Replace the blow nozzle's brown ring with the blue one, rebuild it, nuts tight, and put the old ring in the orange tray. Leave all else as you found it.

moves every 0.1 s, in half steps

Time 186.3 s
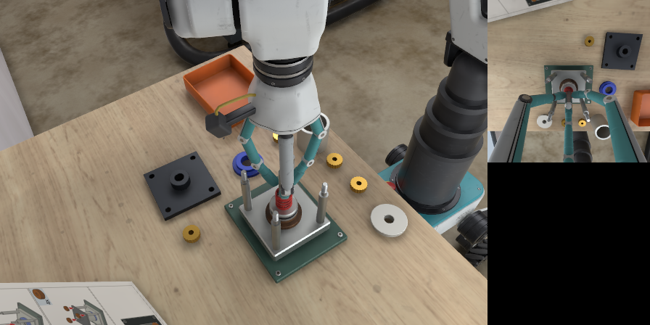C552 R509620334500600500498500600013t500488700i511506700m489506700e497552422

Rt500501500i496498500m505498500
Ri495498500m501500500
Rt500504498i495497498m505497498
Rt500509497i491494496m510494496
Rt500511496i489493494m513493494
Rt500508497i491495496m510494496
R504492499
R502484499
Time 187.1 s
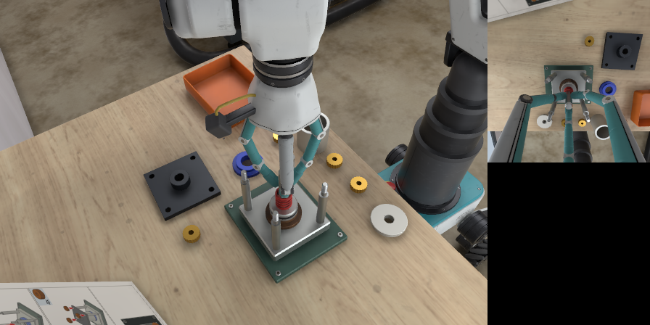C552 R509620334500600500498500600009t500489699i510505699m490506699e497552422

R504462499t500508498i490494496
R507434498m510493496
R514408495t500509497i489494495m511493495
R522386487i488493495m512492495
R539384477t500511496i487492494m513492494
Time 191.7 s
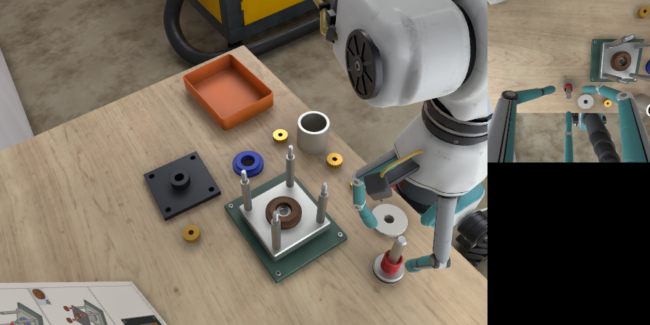C552 R545616312500600500498500600064t500461699i533520699m467519699e516548397

R450404533
R421424550
R400444563
R387464571
R381482573
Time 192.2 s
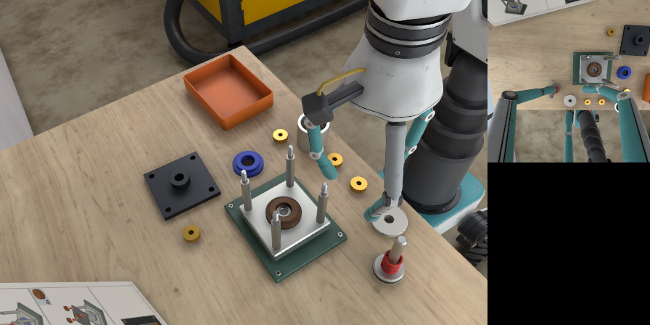C552 R529601321500600500498500600064t500461699i533520699m467519699e509542408

R387504571e446506577
R400526563
R424554547
R454582528
R481610512
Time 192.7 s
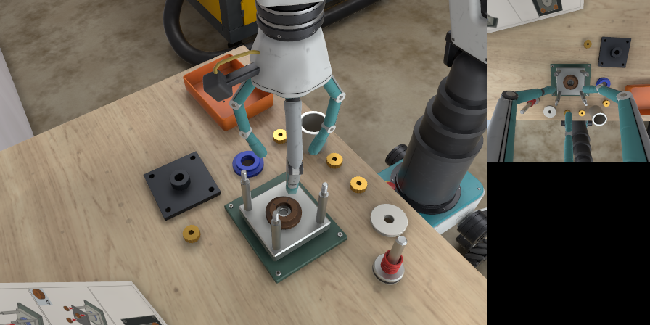C552 R510608333500600500498500600064t500461699i533520699m467519699e499546421

R495626503
R502630500
R502622500
R504598501
R504568501
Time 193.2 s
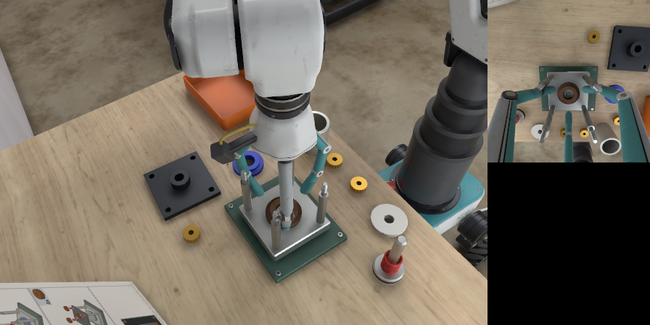C552 R509633334500600500498500600064t500461699i533520699m467519699e495558422

R504538499
R502518499
hold
hold
Rt500503500i498499500m502499500
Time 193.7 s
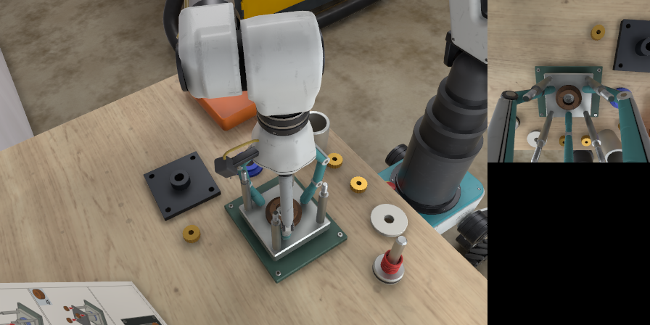C552 R509638334500600500498500600064t500461699i533520699m467519699e494561422

Rt500508500i493496500m507496500
Rt500512500i490494500m510494500
Rt500512500i490494500m510494500
Rt500501500i500499500m501500500
Rt500504498i494496498m507496498
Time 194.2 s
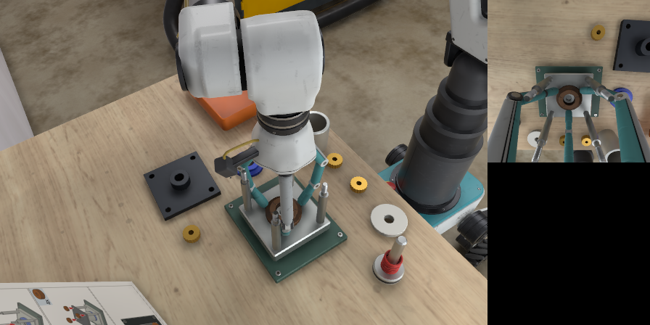C552 R509637334500600500498500600053t500468700i529517700m471517700e494561422

Rt500508497i489493497m512493497
Rt500511497i486492496m515492496
R504500501m514492497
R504490501i487493497
R504476501
R502446500
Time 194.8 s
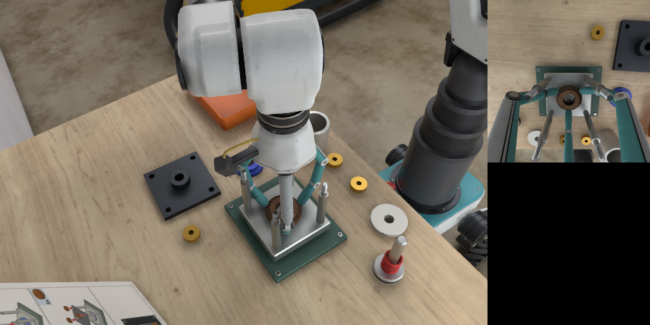C552 R509636334500600500498500600051t500469699i528516699m472516699e494560422

R502414500
R502386499
R502372499e519438499
R502374500e521436499
R496388507
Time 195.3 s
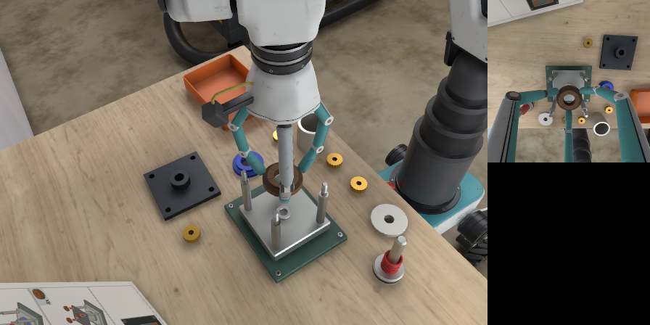C552 R509614334500600500498500600051t500469699i528516699m472516699e497550422

R477422525
R454456544
R428488564
R414512579
R406530588
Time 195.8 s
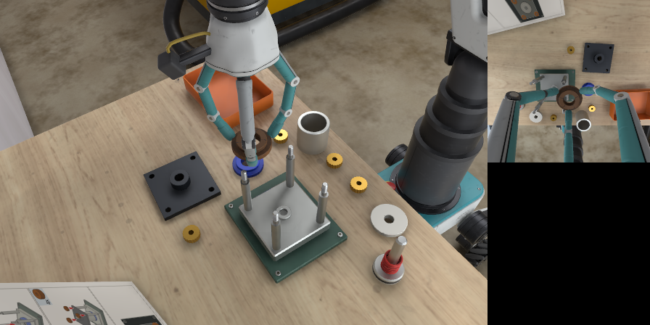C552 R497608345500600500498500600051t500469699i528516699m472516699e494546432

R403542589i486494497
R404548587
R406554586
R408558586
R408562586
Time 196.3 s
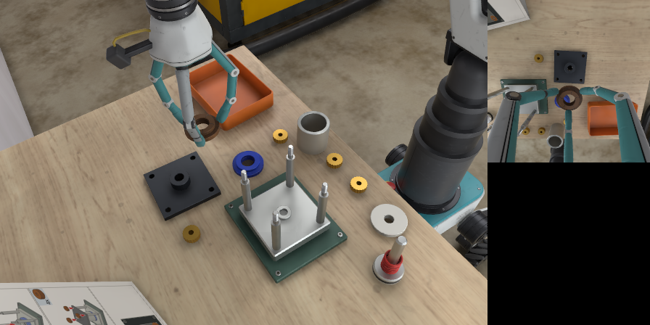C552 R477619363500600500498500600051t500470699i528517699m471516699e488553450

R411564585
R412568581i487493497m515493496
R414572579e490540564
R417578576e492538556
R428582566
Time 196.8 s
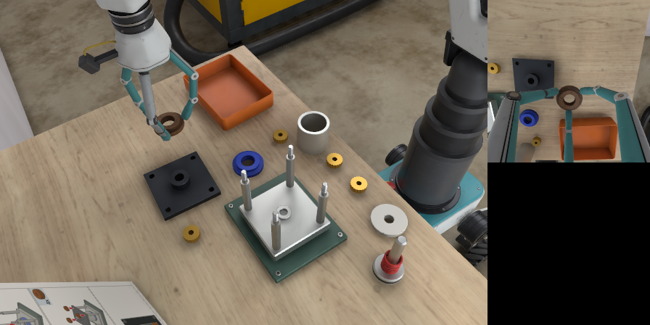C552 R458634379501600500498500600051t500470699i528517699m472516699e485561464

R444580552
R467566533
R486548515
R497526505
hold
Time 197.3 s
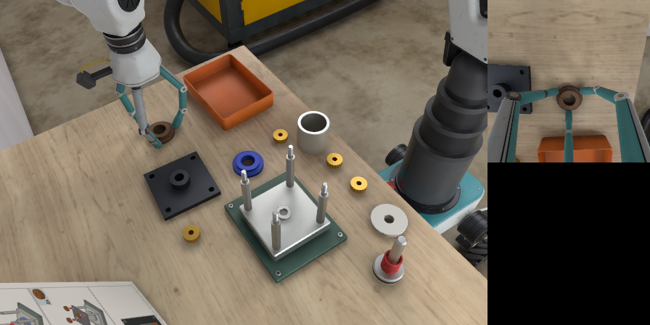C552 R452645385500600500498500600051t500470699i528517699m472516699e485567468

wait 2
Rt500505500i493497499m507496499
Rt500501500i500500501m500500501
Rt500499500i501501500m499501500
Rt500499500i501501500m498501500
Rt500498500i502501500m498501500
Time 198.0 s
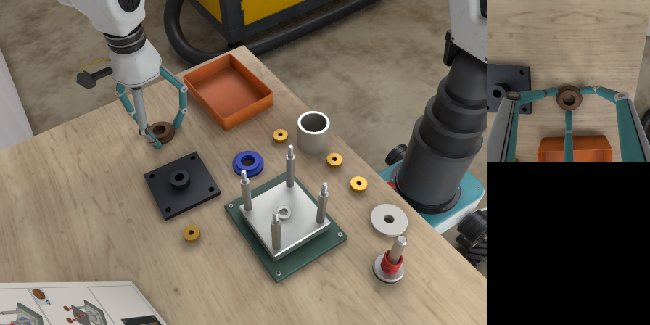C552 R452645385500600500498500600054t500468699i529517699m470517699e485567468

Rt500497500i503502500m497502500
Rt500495499i505503500m496503500
Ri505503500m495503500
hold
Rt500500501i504502501m496502501
R504496501m497502501
R504490501t500501500m497502501
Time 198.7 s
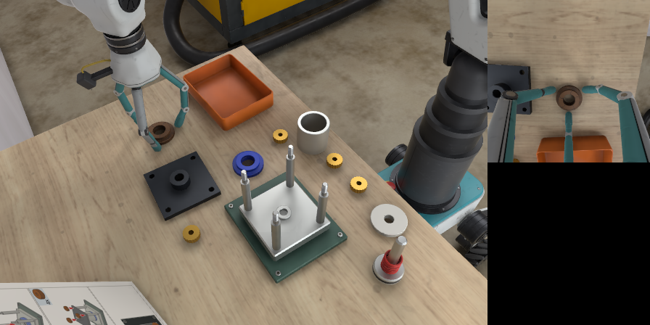C552 R452645385500600500498500600064t500463699i533520699m466519699e485567468

R504472499
R504444499i500501500m500500501
R519422490t500498501i498499500m502499500
R540412481
R568416466
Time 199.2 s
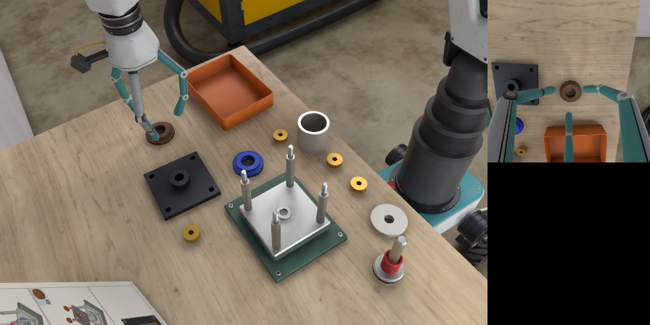C552 R454635384500600500498500600065t500462699i534520699m466520700e485563468

R591428457
R608442449e505468470
R615454444e506468467
R620464441
R624478440
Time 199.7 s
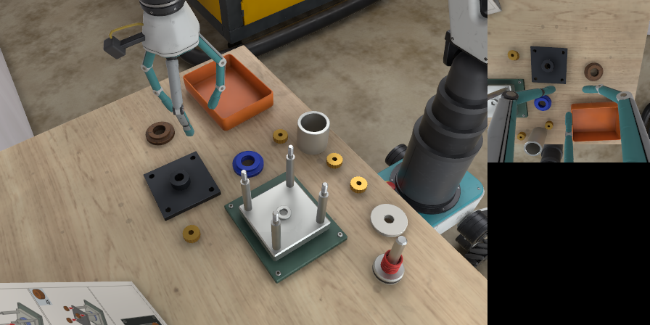C552 R474624374500600500498500600065t500462700i534520699m466520700e487556462

R617494445
R605512452
R580524462
R551528478
R526524488
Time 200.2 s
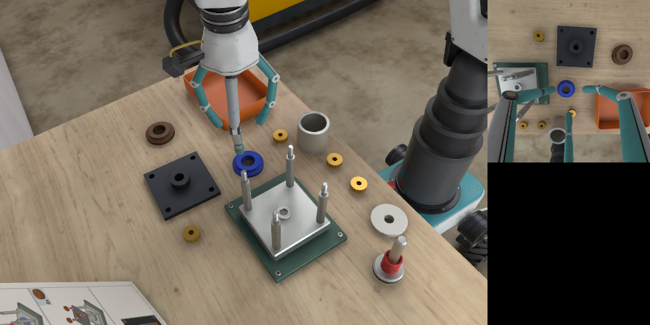C552 R493626364500600500498500600065t500462700i534520699m466520700e487555453

hold
hold
hold
hold
R504528499500506500500
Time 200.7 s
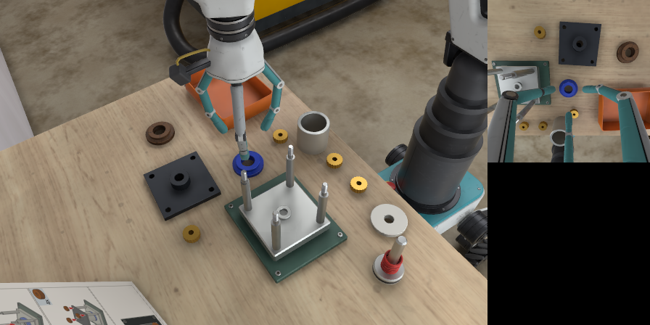C552 R494628364500600500498500600065t500462700i534520699m466520700e487556453

R504560499500512502500
R504586499500514500500
R504588499500514500500
R504570499
R504548499
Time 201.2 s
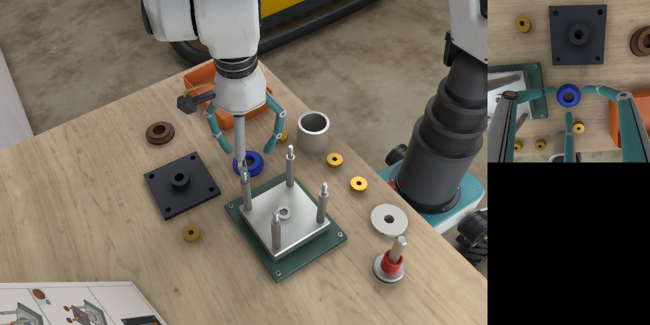C552 R495643364500600500506500600065t500462700i534520699m466520700e486563452

hold
R502510499
hold
hold
Rt500506500i496497500m505497500
Rt500511500i491494500m510494500
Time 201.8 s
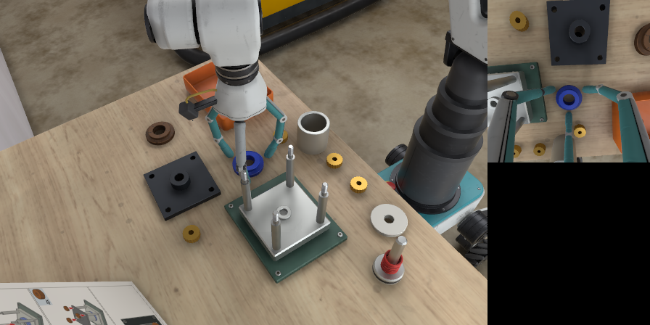C552 R495645364500600500507500600064t500463700i533520699m466520699e485565452

Rt500512500i490494500m510494500
Rt500505500i490494500m510494500
Rt500502499i497498499m503498499
Rt500506498i492495498m509495498
Rt500512497i487493496m514492496
Rt500512497i486492496m515492496
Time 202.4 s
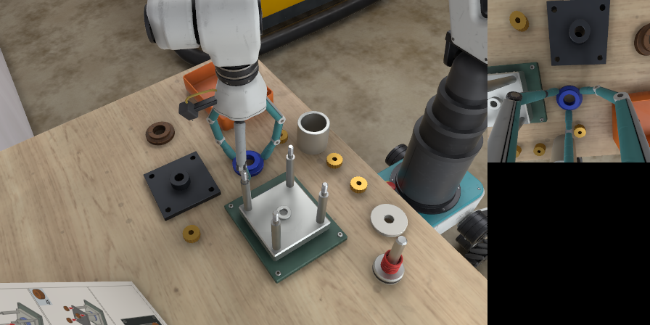C552 R495645364500600500507500600050t500470699i528516699m472516699e485565452

R502490499
R502468500i486492497e503480505
R502432499
R504394499t500510498m514491497
R509370488500498502500
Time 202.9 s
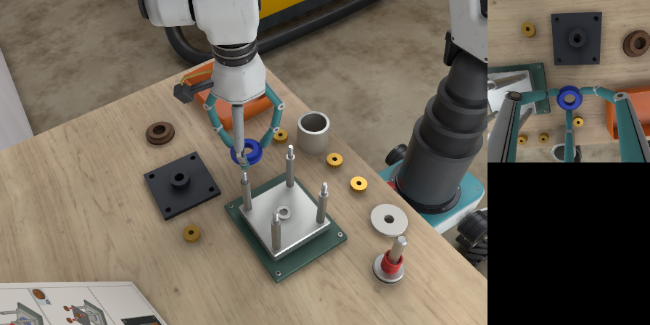C552 R495634364500600500507500600050t500471699i528517699m473517699e486560452

R517360471500496500500
R527366451500494500500
R538376429500494500500
R547392411502494500500
R555410394502492500500
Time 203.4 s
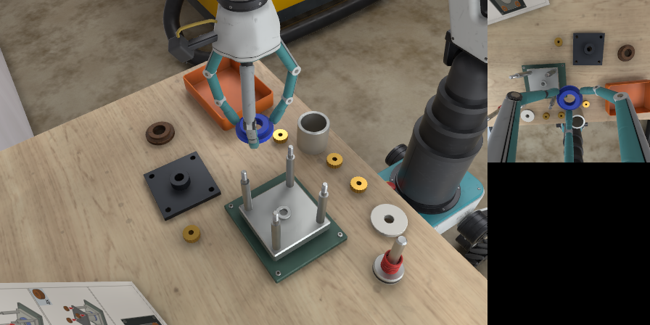C552 R500609351500600500503500600050t500471699i528516699m473517699e491548441

R556438390500492500500
R553472398500492500500e543484404
R540518421
R527562451500496502500
R514602477
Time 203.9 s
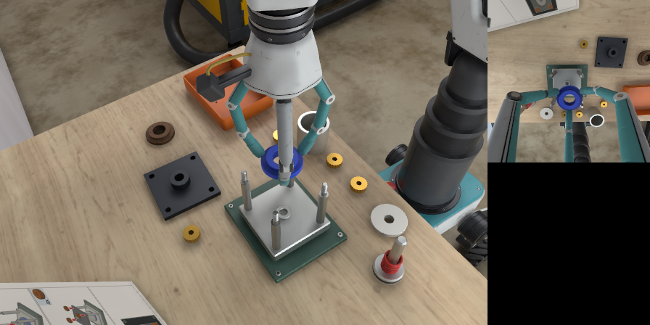C552 R509610334500600501499499600050t500471699i528516699m473517699e499545423

R506626491
R504628499
R504612501
R504580501
R504546499
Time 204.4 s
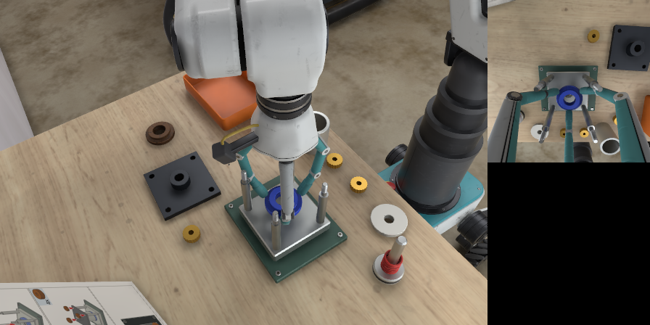C552 R509632334500600500498500600050t500471699i528516699m473517699e495557422

hold
hold
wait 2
R502500499
R501504496498500500500
R501508496
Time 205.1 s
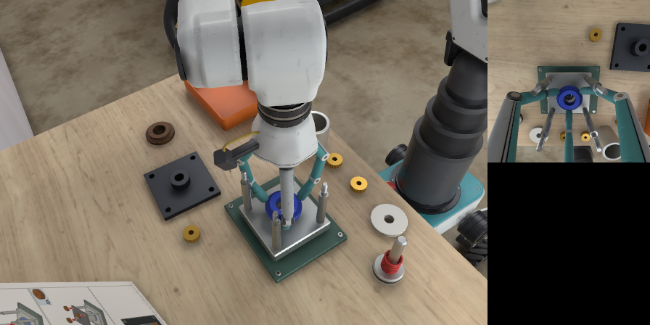C552 R509634334500600500498500600050t500471699i528516699m473517699e495559421

R503510497i485493496m514491496
R502510499
R504510499
R502510499
R502508499
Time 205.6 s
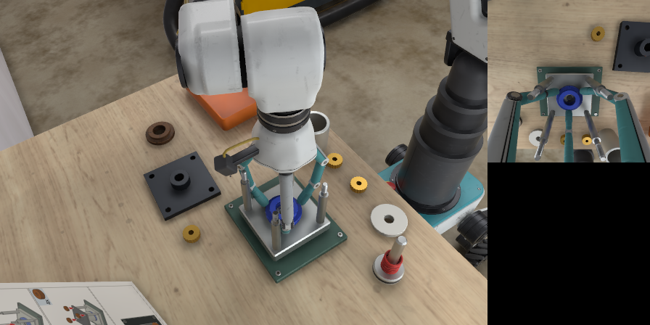C552 R509637333500600499498501600050t500471699i527517699m472516699e495560422

R502506499
R502504500
hold
hold
Rt500507499i490493498m511494498
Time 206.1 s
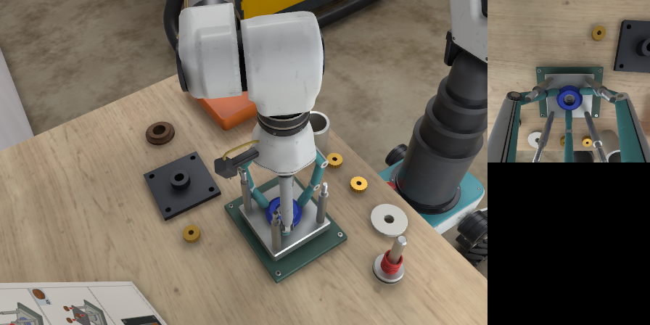C552 R509638333500600499498501600050t500471699i527517699m472516699e495560421

Rt500502499i496498499m504498499
Rt500499500i500501500m500501500
Rt500499500i501501500m499501500
Rt500499500i502501500m498501500
R504500499t500498500i502501500m498501500
Rt500494500i504503500m496503500
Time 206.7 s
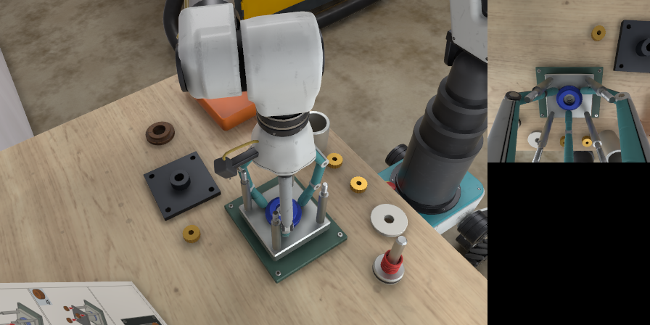C552 R509638333500600500498500600054t500468699i529518699m470517699e495561421

Ri505503500m495503500
Ri506503501m495503501
Ri505502501m496502501
R502498500i504501501
R502492500m497501501
R502480500
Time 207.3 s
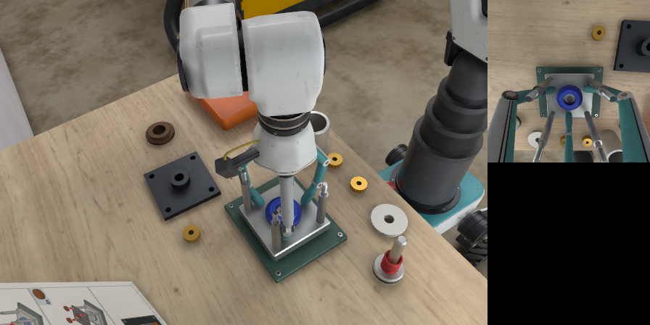C552 R509637333500600500498500600066t500463699i536521700m466520700e495560421

R502446499i500499500m499501500
R502410499i497498500m502499500
R502378499
R504364499i497498500m503499500
R509366498
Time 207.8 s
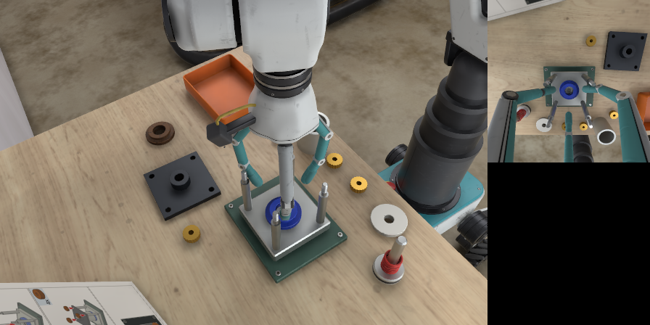C552 R509620333500600499498501600064t500463699i534519700m466519700e496552422

R516378494i499500500
R543404478e537448468
R572432458
R600462440
R618488433
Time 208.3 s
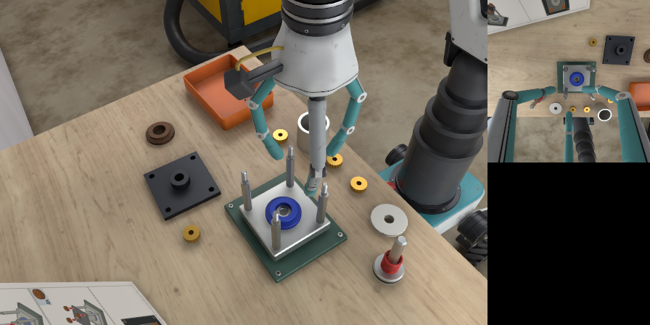C552 R518602328500600499498501600063t500463699i533519700m467519700e504542415

R623512430
R623532430
R611550437500500500500
R594560447
R565556465
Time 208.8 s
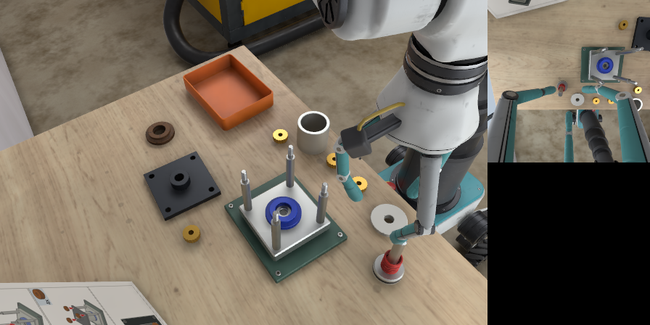C552 R541608314500600500498500600063t500463699i533519700m467519700e515544399

R538544481
R518526492
hold
hold
hold
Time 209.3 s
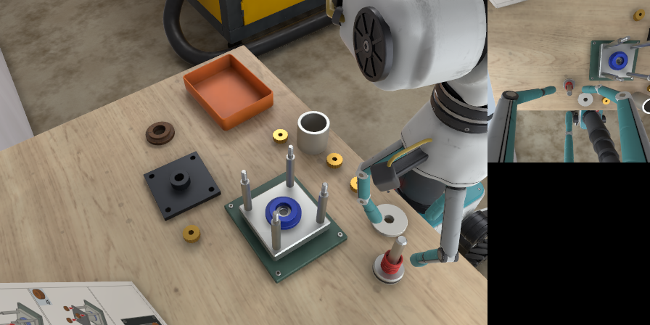C552 R545614312500600500498500600063t500463699i533519700m467519700e517547396

hold
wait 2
R500524502t500505501i495497500m505496500
R500550502t500511501i490494500m510494500
R500570502t500512500i489494500m511493500
R502570500t500511500i490494500m510494500
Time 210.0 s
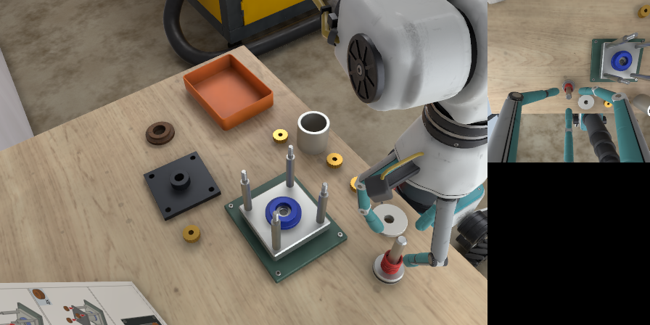C552 R545621312500600500498500600043t500473700i524514700m476514700e515550396

R504558501t500506498i494496498m507496498
R504540499t500502500i498499500m502499500
R502522499t500502499i497498499m503498499
Rt500506499i493496498m507496498
R502502500t500501500i499499500m501499500
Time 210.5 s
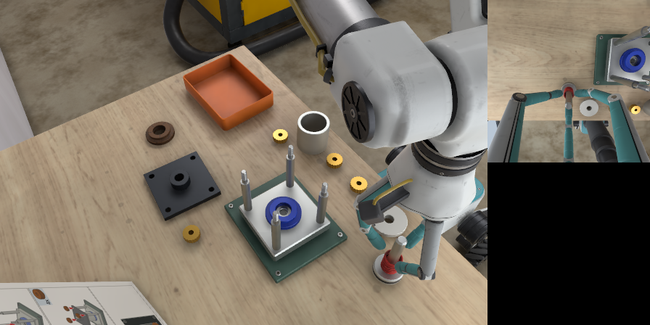C552 R545629312500600500498500600025t500480699i516509698m484509699e514555396

Rt500503499i496497499m505497499
Rt500497502i504502502m496503502
Rt500498501m497502501
Rt500502501i498499501m502499501
Rt500505500
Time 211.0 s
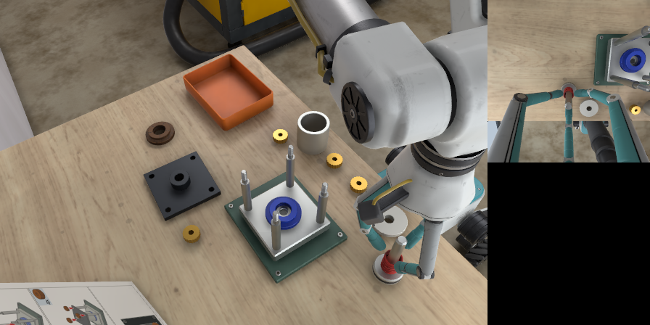C552 R545629312500600500498500600026t500480700i517509700m484510700e514555396

Rt500505500
Rt500505500i496498500m504497500
Rt500505500i496498500m504497500
Rt500505500i496498500m504497500
Rt500501500i496498500m501500500
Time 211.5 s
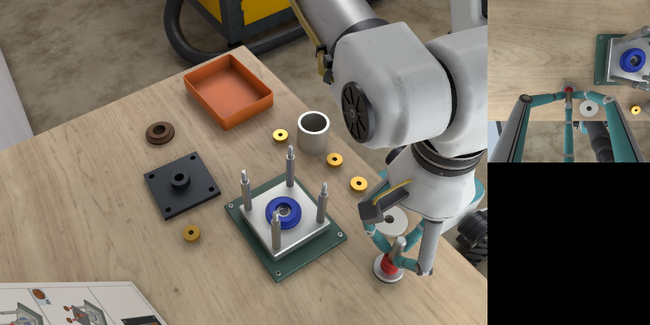C552 R545629312500600500498500600012t500488700i511506700m490506700e514555396

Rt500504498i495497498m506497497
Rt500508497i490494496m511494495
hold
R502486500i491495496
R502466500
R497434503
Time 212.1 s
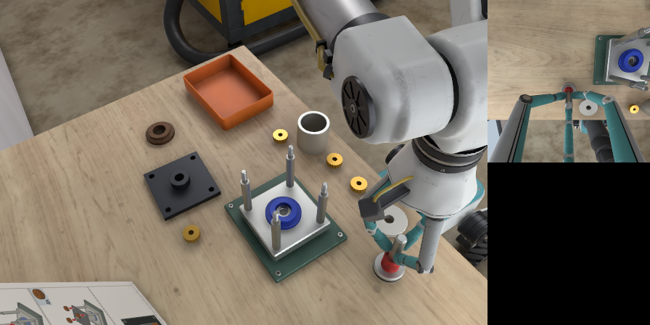C552 R545627312500600500498500600010t500489699i510505699m490506699e514554396

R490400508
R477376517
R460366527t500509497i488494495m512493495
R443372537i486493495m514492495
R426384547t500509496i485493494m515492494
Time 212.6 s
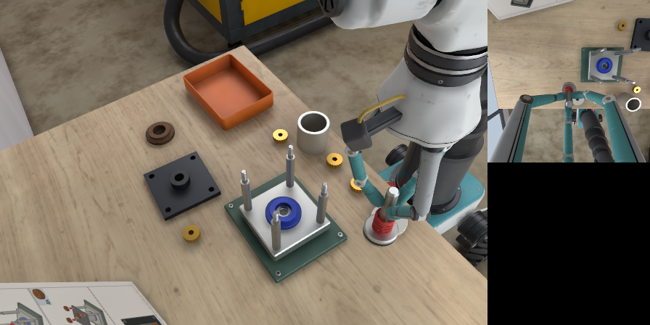C552 R537603316500600499498501600009t500490699i510505699m490504699e514543401

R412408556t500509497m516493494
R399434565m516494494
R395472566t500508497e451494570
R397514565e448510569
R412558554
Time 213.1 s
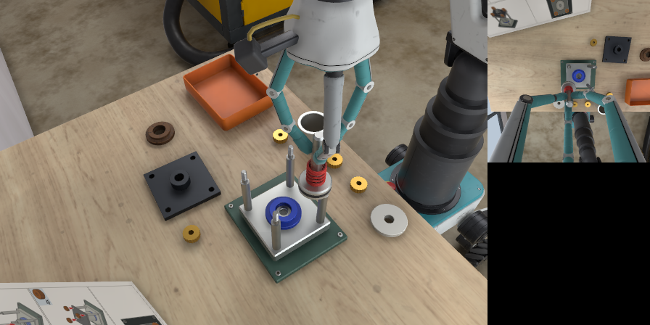C552 R517595329500600499498501600009t500491698i510506699m490505699e506539415

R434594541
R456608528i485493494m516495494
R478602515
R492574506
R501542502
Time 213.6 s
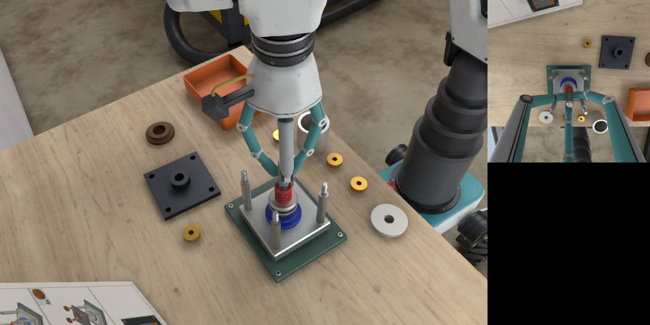C552 R509614334500600500498500600009t500491698i510506699m490505699e498549422

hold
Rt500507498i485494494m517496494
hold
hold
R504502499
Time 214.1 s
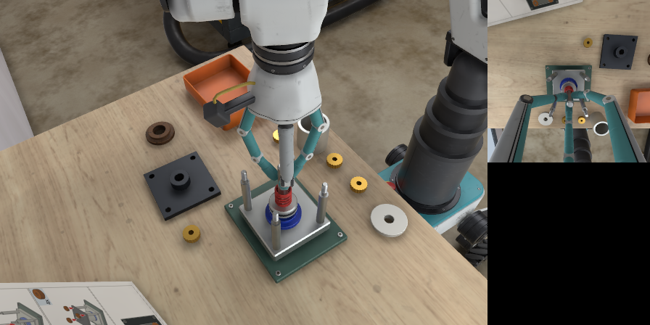C552 R509616334500600500498500600009t500491698i511506699m491506699e497550422

R506504500
R506508500t500506498i483494494
R504508501
R504508501
R502508500
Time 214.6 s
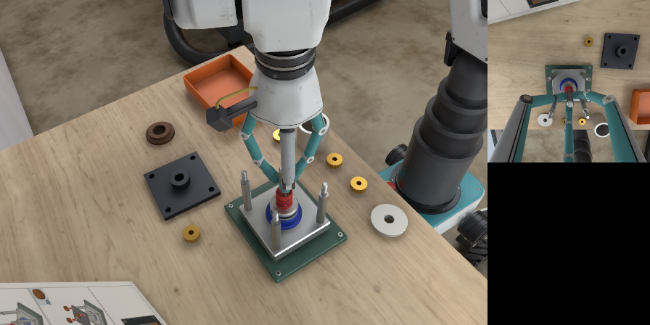C552 R509618334500600500498500600009t500491698i511506699m491506699e497550422

R502508500
R502510500
R502512500
R502512500
hold
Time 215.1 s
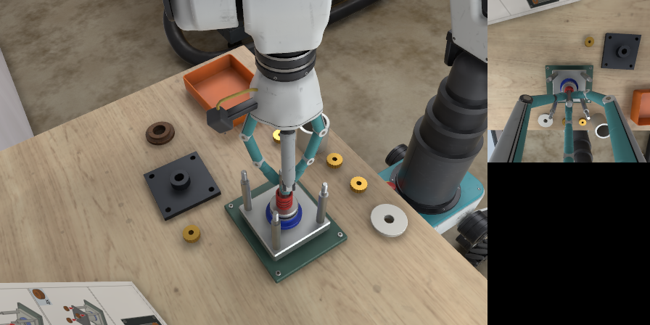C552 R509618334500600499498501600009t500490698i511505699m491505699e497551422

hold
Rt500505498i483495493
hold
R503506503
R502504500
R502502500
R502500500
R503498503
R503500503
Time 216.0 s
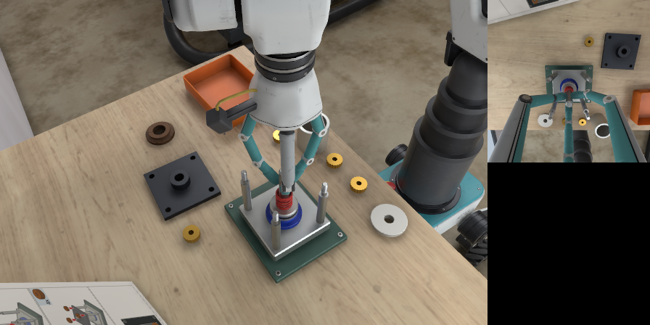C552 R509618334500600500498500600009t500490698i510505698m491505699e497551422

R504502501
Rt500505499i483496494
R502504500
R502502500
R506500500
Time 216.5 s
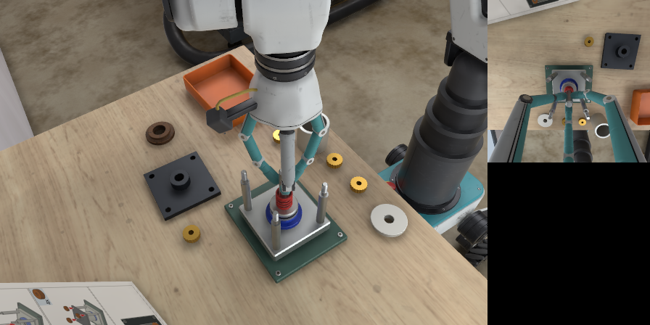C552 R509618334500600499498501600009t500490699i510505698m491505699e497551422

R506500501
R504498499
R504498499
R505498497
R505496495
R503496495
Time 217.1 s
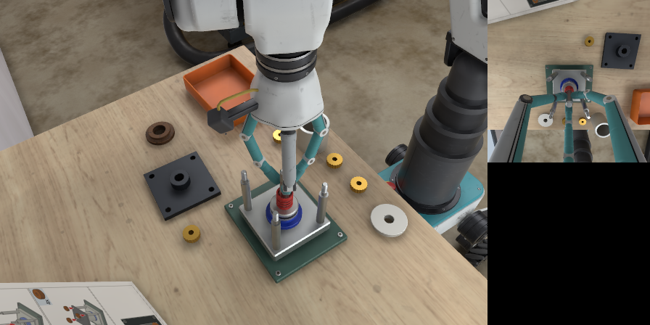C552 R510618334500600500498500600009t500490699i510505698m491505699e497551422

R503498497
R502500499i483496495m517496494
R502502500
Ri483496494
R504504499
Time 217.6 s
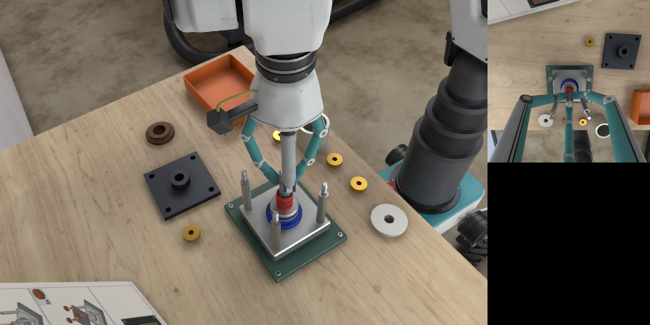C552 R509618333500600500498500600009t500490699i510506699m491506699e497551422

R504502499
hold
R500498500
R500498498
hold
R500496502
hold
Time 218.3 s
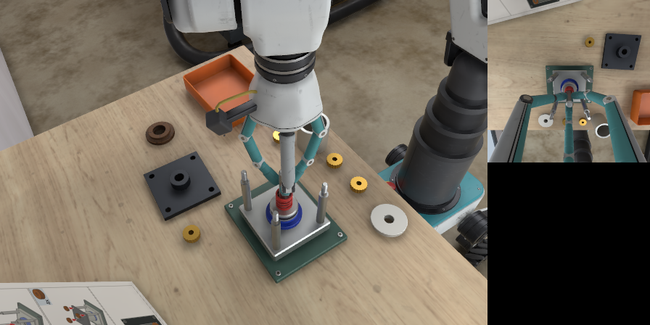C552 R509618333500600500498500600009t500490699i510506699m491506699e497551421

Rt500504499
R501494502
R501496502
R501500502m518495493
R504502501
